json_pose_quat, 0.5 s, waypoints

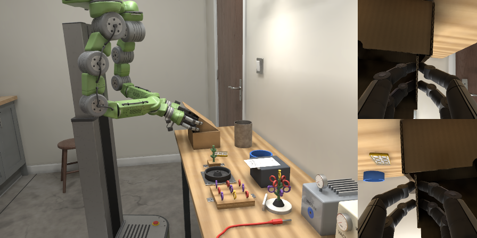R 437 -20 925, 87 15 -47, -14 99 6, 2, tips 18 -10 147, 18 8 146, -18 8 147, -18 -9 147. L 403 154 924, 86 18 -47, -23 97 -6, 0, tips 18 6 147, 18 -7 146, -18 -7 146, -18 7 146. Base. Camera 490 -1425 1315, -10 96 -24, 99 9 -5
{"right": {"position": [0.437, -0.020, 0.925], "rotation": [0.512, -0.044, 0.855, 0.063], "gripper": 0.002, "thumb": [0.018, -0.010, 0.147], "index": [0.018, 0.008, 0.146], "middle": [-0.018, 0.008, 0.147], "ring": [-0.018, -0.009, 0.147]}, "left": {"position": [0.403, 0.154, 0.924], "rotation": [0.513, -0.118, 0.850, 0.033], "gripper": 0.000, "thumb": [0.018, 0.006, 0.147], "index": [0.018, -0.007, 0.146], "middle": [-0.018, -0.007, 0.146], "ring": [-0.018, 0.007, 0.146]}, "base": [0.000, 0.000, 0.000]}

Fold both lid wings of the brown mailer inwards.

{"right": {"rotation": [0.512, -0.043, 0.856, 0.063], "gripper": 0.023, "thumb": [0.018, -0.020, 0.146], "index": [0.018, 0.018, 0.146], "middle": [-0.018, 0.018, 0.146], "ring": [-0.018, -0.019, 0.146]}, "left": {"position": [0.403, 0.154, 0.925], "rotation": [0.513, -0.119, 0.849, 0.032], "thumb": [0.018, -0.006, 0.141], "index": [0.018, 0.007, 0.139], "middle": [-0.018, 0.009, 0.139], "ring": [-0.018, -0.007, 0.139]}}
